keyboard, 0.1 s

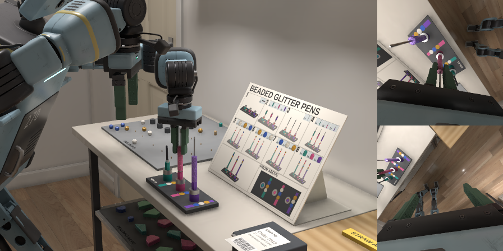R -132 321 1177, 0 100 0, -11 0 -99, 110. L -25 518 1457, 0 100 -1, -92 0 39, 14. Base. Camera 1454, 0 30 96, 100 0 0

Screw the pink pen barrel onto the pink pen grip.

L> e12 x3
